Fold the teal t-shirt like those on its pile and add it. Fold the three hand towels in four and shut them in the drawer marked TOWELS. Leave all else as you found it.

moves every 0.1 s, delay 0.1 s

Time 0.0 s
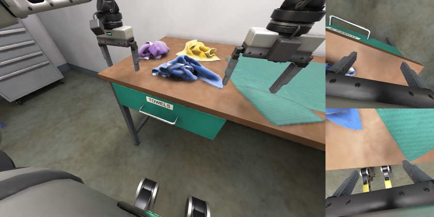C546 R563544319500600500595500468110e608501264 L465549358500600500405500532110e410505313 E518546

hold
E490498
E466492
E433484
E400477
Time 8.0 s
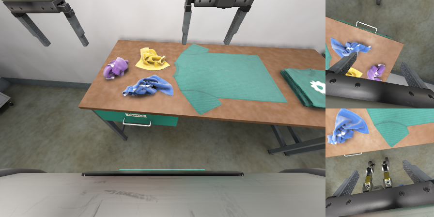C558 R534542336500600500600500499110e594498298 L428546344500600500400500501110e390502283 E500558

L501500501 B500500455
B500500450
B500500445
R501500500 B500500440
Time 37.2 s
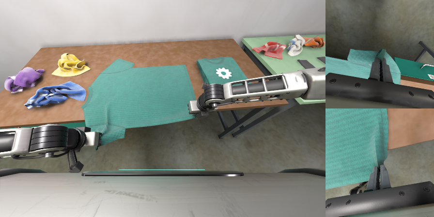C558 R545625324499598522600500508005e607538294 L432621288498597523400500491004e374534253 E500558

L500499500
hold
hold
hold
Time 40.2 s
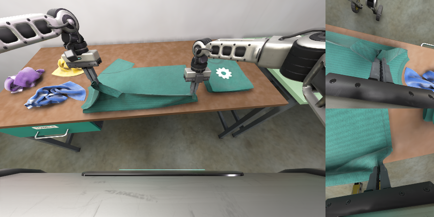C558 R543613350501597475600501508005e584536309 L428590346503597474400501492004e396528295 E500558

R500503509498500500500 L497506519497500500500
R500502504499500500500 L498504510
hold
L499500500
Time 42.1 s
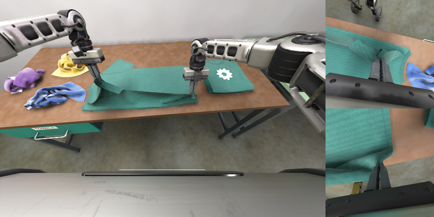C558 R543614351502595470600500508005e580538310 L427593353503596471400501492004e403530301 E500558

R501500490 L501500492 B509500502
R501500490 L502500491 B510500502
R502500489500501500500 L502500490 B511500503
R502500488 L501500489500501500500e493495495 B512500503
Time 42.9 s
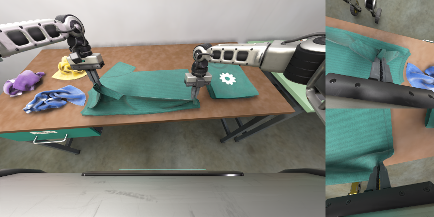C558 R544615341502596471600500507005e588537307 L428594345502596471400500493004e397529296 E500558

R503500484 L503500487500501500500 B515500504
R502500484 L502500486 B515500504
R502500483 L502500485 B516500504
R503500482499501500500 L502500485499501500500 B517500504
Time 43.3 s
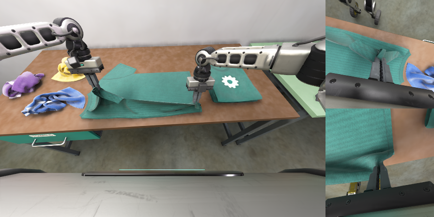C558 R545615335502596471600500506005e594536305 L429594339502596471400500494004e393529293 E500558

R503500482 L503500485 B517500504
R503500482500501500500 L503500485500501500500 B517500504
R502499481e511495494 L503499485 B517500504
R502500481500501500500e509495495 L503499485500501500500 B517500504
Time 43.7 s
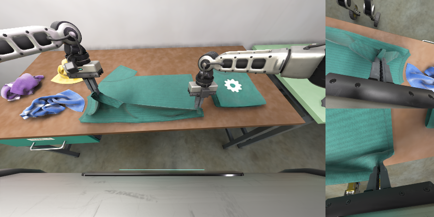C558 R547615327501596470600500505005e599535302 L430594332502596471400500495004e390529289 E500558

R503500482 L503500485 B518500504
R503500482 L503500484 B518500504
R503500481500501500500 L502501484 B518500504
R502500481 L502500484500501500500 B517500504
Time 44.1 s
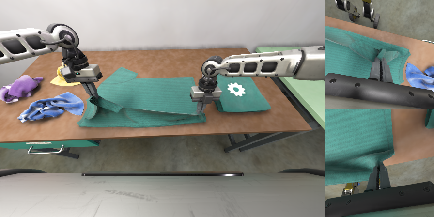C558 R548614319501596471600500504005e603533299 L431593326502596471400500496004e387528286 E500558

R502500482 L502500485 B517500504
R502500482499501500500 L503500485499501500500 B516500504
R503500482 L503500486 B516501503
R503500483 L502500486500501500500e495496493 B516501503
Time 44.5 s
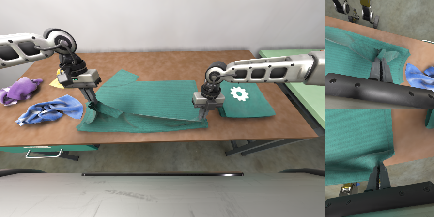C558 R548614311501596470600500503005e607533296 L432593319501596471400500497004e385529282 E500558

R502500483500501500500 L502500486 B516500504
R502500484 L503500487 B515500504
R503500485 L503499487 B514500503
R502500485 L502500488500501500500 B514500503
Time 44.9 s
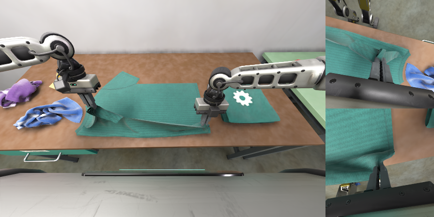C558 R549614304500595470600500502005e610533293 L433593313501596471400500498004e383528279 E500558

R502500486500501500500 L501500489 B513500503
R501500487 L502500490 B512500503
R501500488 L502500490500501500500 B511500503
R501500488 L501500490 B511500503
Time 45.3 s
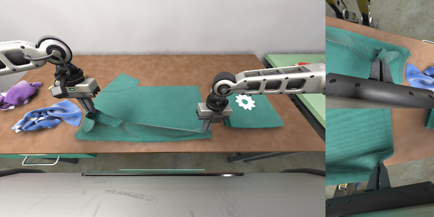C558 R550614298500596470600500501005e612533290 L434593308501596471400500499004e381528277 E500558

R502500490500501500500 L501500492 B510500502
R502500490 L501500493 B509500502
R501500491 L502500494500501500500 B507500501
R501500493 L501500494 B506500501
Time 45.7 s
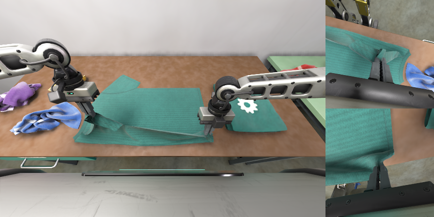C558 R551614293500596470600500500005e614534288 L435593305501596471400500500004e380528275 E500558

R501500494 L501500495 B505500501
R500500495 L501499496 B505500502
R500500496 L500499497 B504500501
L500500498
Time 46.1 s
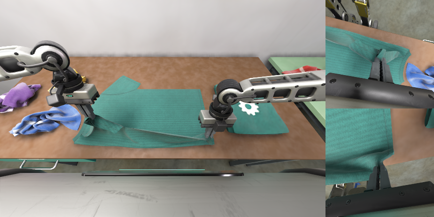C558 R551614290500596470600500500005e615534287 L435593303500596471400501501004e380528274 E500558

R501500498500501500500 L501500500
L501500500
hold
hold
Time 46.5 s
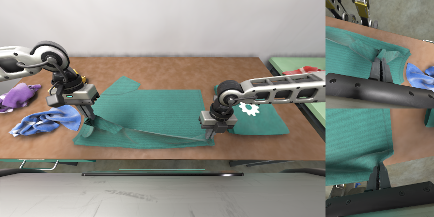C558 R551614290500596470600500499005e615534287 L435593302500596471400501501004e380528274 E500558

hold
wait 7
R501504503497500500500 L500507507497500500500
R501508506493500500500 L500516514493500500500
R501512509490500500500 L499525522490501500500
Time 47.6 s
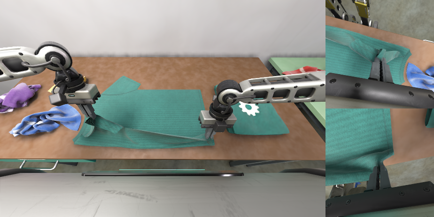C558 R551615291500595468600500499005e615534288 L435595304500595468400501500004e380528275 E500558

R502515510488500500500 L499531526488501501500
R502516509487500500500 L499535526487500501500
R501516508486500500500 L499536525487500500500
R501515507486500500500 L499537524487500500500
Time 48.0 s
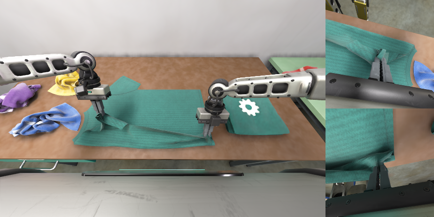C558 R552621294499587451600500499005e610538292 L435608314500587451400500501004e390535288 E500558

R501515507487500500500 L499537523487500500500
R500514506488500500500 L499534521488500501500
R500512504489500500500 L499530518490500501500
R501509503492500500500 L500524513492500500500
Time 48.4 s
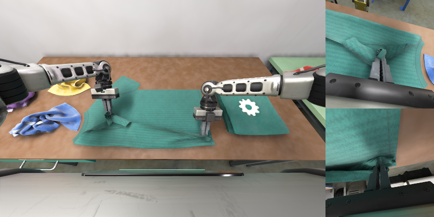C558 R552627297499576435600500499005e602545297 L435623324499576435400500501004e406546301 E500558

R501507502494500500500 L499517509494500500500
L499509505
R500501500499500500500
hold
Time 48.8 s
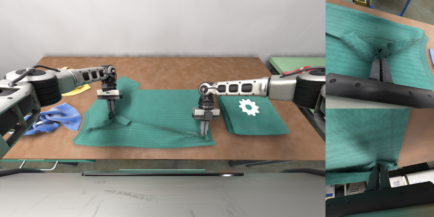C558 R552630298499571429600500499005e598549298 L435629327499571429400501501004e420554305 E500558

hold
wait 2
R501500500
R502501501
hold
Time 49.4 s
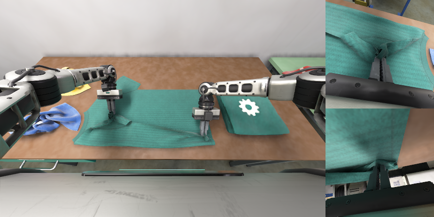C558 R552630298499571429600500499005e598549298 L435629327499571430400500501004e420554305 E500558

hold
hold
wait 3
R500499506499500500500
R501499512498500500500
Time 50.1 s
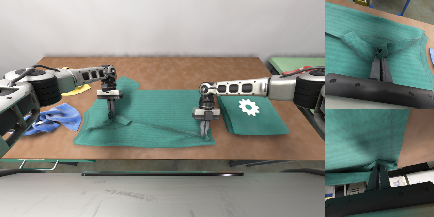C558 R553630298499571429600500499005e598549298 L435629327499571430400500501004e420554305 E500558

R501499515498500500500
R501499515497500499500
R501499515
R501499514498500500500
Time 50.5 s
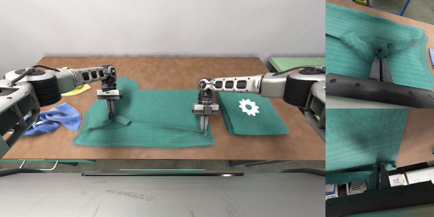C558 R553629304499568427600500499005e594550301 L435629327499571430400500501004e420554305 E500558

R501499508
hold
hold
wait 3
R500495497503500500500 L500490496502500500500
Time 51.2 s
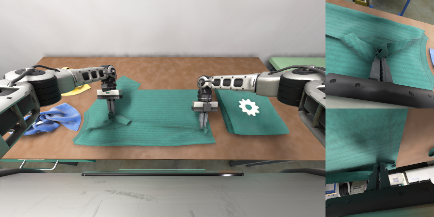C558 R553629307499567426600500499005e591551302 L435629327499571430400500501004e420554305 E500558

R501491493506500500500 L500479491504500500500
R501487489509500500500 L499469485507500500500
R501485486510500500500e524479491 L500465480508500500500e457469482
R500486483511500500500 L500463477508500500500
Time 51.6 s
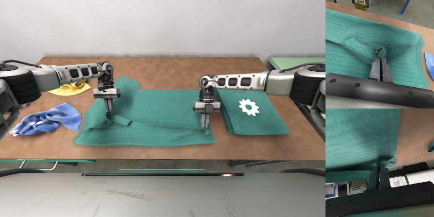C558 R554626304499573431600500499005e598547300 L435622323499575434400500502004e409547302 E500558

R500489482512500500500 L500464473508500500500
R500491481511500500500 L499466469509499500500
R500492480510500500500 L499467466509499500500
R500494479510500500500 L499471463509500500500
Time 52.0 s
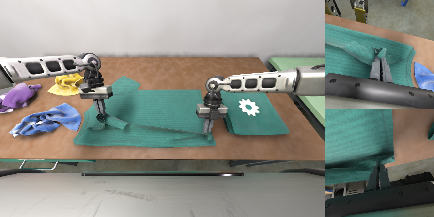C558 R554621297500583445600500499005e607540294 L435607312499583445400500501004e392535291 E500558

R500496478509500500500 L500475460509500500500
R500498476508500500500 L500483457508500500500
R500500475507499500500 L499490456507500500500
R500502476506500500500 L499495459506500500500
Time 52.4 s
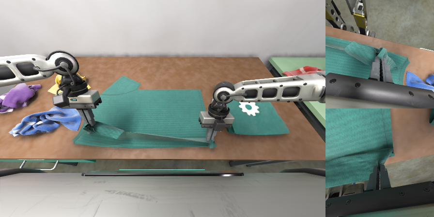C558 R553619288500590457600500499005e614537288 L435596296499590457400500501004e380530275 E500558

R500503478505500500500 L499498463505500500500
R500504481504500500500 L500499469503501500500
R500504485503500500500 L500500476502501500500
R500503492e501499499 L500500486501500500500
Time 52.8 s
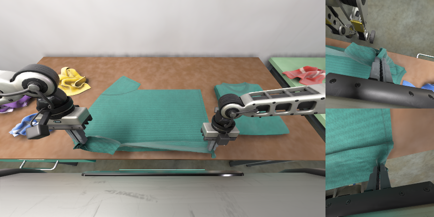C558 R553620278500593464600500499005e617538284 L434595280499593464400500501004e375530261 E500558

hold
hold
hold
hold
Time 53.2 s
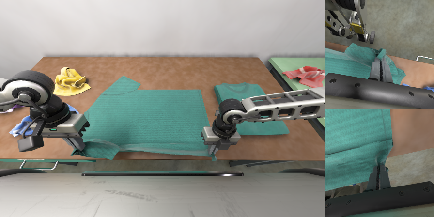C558 R553621276500594466600500499005e617538283 L434595276500594465400500501004e374529258 E500558

hold
hold
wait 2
R500500505499500500500 L499501511499500500500
R500500511497500500500 L499502524497500500500
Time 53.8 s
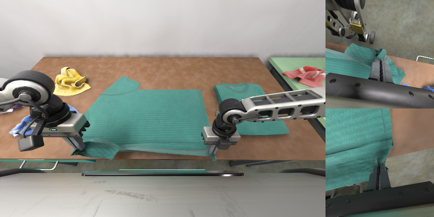C558 R553621276500594465600500499005e617538284 L434595276499594465400500501004e374529258 E500558

R500500517494500500500 L499505536494500500500e510499534
R501500518492500500500 L499508543493500500500
R501501517490500500500 L499514545491500500500
R500503515488500500500 L499521542488500500500
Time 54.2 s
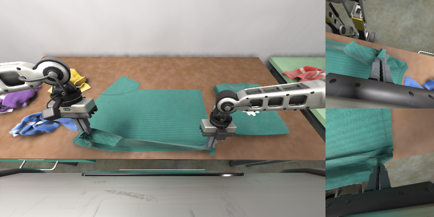C558 R553621283500590457600500499005e615537286 L434597292500590457400500501004e378529270 E500558

R499505513487500500500 L499527540487500500500
R500507512487499500500 L499531537487500500500
R501508511486499500500 L499534533487500501500
R500508510486500500500 L498536530487500501500
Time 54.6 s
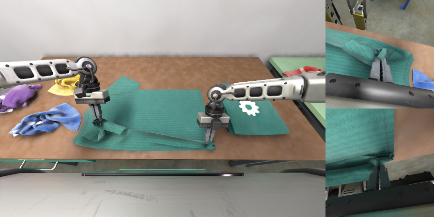C558 R554623288500580440600500499005e609541292 L434609309500580439400501501004e390536288 E500558

R500508509487500500500 L498536525488500500500
R500508507489500500500 L499533519490500500500
R500507505492500500500 L499526513492501501500
R500506504494500500500 L499519508494500501500
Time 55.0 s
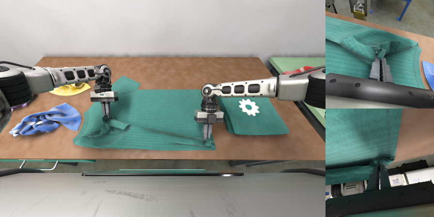C558 R553626292499568426600500499005e602547297 L434623318500568426400501501004e408548301 E500558

R500503502496500500500 L499511504497500501500
hold
hold
hold
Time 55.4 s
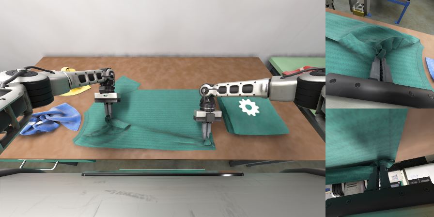C558 R553627293499564423600500499005e599549298 L434627320499564424400500502004e416553304 E500558

L499500501500500500500
hold
L500500500
hold
hold
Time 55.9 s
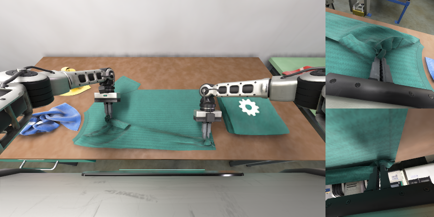C558 R553627293499564423600500499005e599549298 L433627320499564424400500502004e416553304 E500558

hold
R502501502500500500515 L500500502500500500517
R504501503500500500540 L500500504500500500540
R505500504500500500526 L501500505499500500526
R505498505501500500500 L500498505500500500500
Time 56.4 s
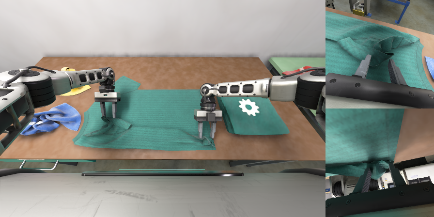C558 R555628294499564423600500499046e599549298 L433627321499564423400500501046e417553304 E500558

R503490509504500500500 L500491507504500500500
R501482512508500500500 L500483511508500500500
R500476517512500500500e512474499 L500477515512500499500
R500474521515501500500e512474498 L500474518515500500500
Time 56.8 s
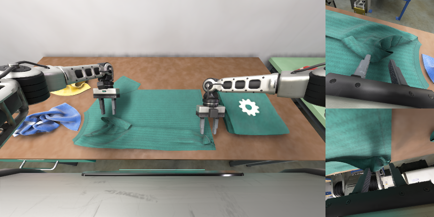C558 R556623298499570429600500499046e601546297 L434622325499570428400500502046e415550304 E500558

R500474523516500500500e512476496 L500475519516500500500
R500476524516500500500 L500477519516500500500
R500478524516500500500 L500479519517499500500e483477494
R499480524516500500500 L500480519517500499500
